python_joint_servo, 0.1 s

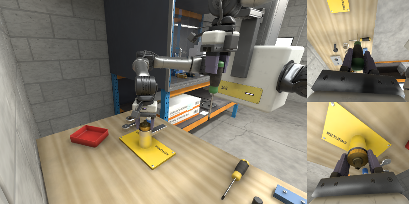R joints 96 32 -104 99 -86 79 -166, 532 -127 113, 0 0 -100, 78 -62 0, 49. L joints 141 25 -113 111 134 -79 155, 393 69 366, -1 2 -100, -99 12 1, 28. Torso joints 323. Base. Camera 804 343 426, -52 -78 -36, -84 55 2
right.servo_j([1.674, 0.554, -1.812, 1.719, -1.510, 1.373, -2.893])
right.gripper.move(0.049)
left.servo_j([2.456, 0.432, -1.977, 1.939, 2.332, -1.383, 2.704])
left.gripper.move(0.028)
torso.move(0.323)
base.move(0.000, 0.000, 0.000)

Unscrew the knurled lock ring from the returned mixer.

right.servo_j([1.674, 0.552, -1.811, 1.714, -1.509, 1.374, -2.895])
right.gripper.move(0.059)
left.servo_j([2.456, 0.432, -1.977, 1.937, 2.332, -1.384, 2.703])
left.gripper.move(0.000)
